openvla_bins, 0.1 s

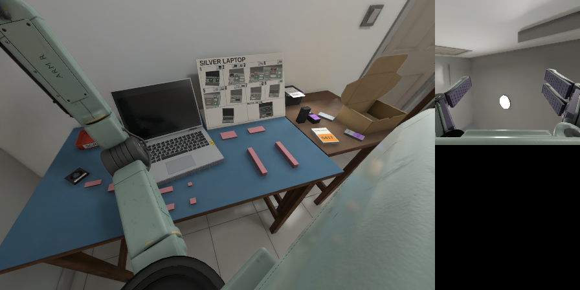R -211 -452 165, 51 -84 -17, -72 -32 -62, 120. Base. Head -38 44. Camera 462, 0 -72 -69

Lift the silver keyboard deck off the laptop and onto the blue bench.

118 128 137 126 110 113 255 128 128 128 128 128
